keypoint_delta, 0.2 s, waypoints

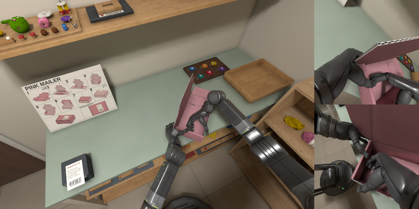R 187 771 374, 10 78 -61, -89 34 29, 69, tips 14 -7 124, 20 76 125, 4 79 125, -12 78 122, -27 79 109. L 94 756 406, 64 37 67, 76 -33 -55, 73, tips 14 4 124, 21 -73 125, 4 -95 125, -12 -100 122, -28 -82 109. Base. Camera 1640, -4 80 60, 100 4 0

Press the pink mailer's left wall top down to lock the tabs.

R500500500484507506516494495t500512502i500500500m500500500r500500500l500500500 L501508498486510508509496492t478488497i500506499m500499500r500500500l500499501 B500500500
